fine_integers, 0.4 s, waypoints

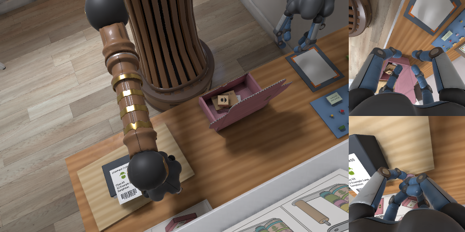R 763 -332 873, 0 0 -100, 87 50 0, 32, tips 0 -14 173, -15 0 151, -3 37 188, 25 0 113. L 553 255 978, 27 -13 -96, 25 97 -6, 46, tips 0 32 179, 33 0 179, 0 -33 178, -33 0 179. Base. Camera 837 -270 1601, -33 8 -94, 42 91 -7
76316,-33201,87254,15673,27199,67,3176,0,-1400,17275,-1499,0,15113,-322,3736,18835,2512,-1,11291,55276,25493,97782,3530,28330,-1391,4578,0,3248,17868,3298,23,17882,-40,-3290,17849,-3259,27,17865,0,0,0

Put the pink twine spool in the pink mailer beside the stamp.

75735,-32686,91280,14970,27629,51,1743,0,-878,16834,-1714,0,14913,-323,2333,18518,2562,-1,11325,55333,25474,97757,3529,28331,-1402,4533,0,3306,17883,3355,-50,17957,-47,-3292,17850,-3301,18,17853,8,2,1
